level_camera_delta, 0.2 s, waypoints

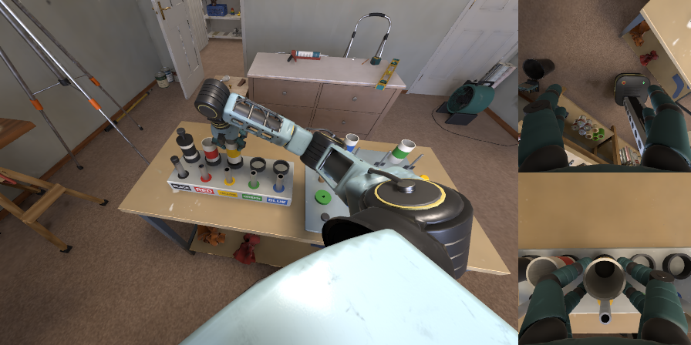R -95 420 461, 6 93 35, 99 0 -17, 31, tips 19 -23 130, 19 24 130, -19 27 131, -19 -27 131. L -519 268 32, 0 100 0, 81 0 58, 112, tips 19 66 131, 19 -66 131, -19 -66 131, -19 66 131. Base. Head -35 52. Camera 591, 0 79 62, 100 0 0

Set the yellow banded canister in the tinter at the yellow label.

R500507501500500500485t500513496i500479492m500476492r500525491 L500500500500500500500
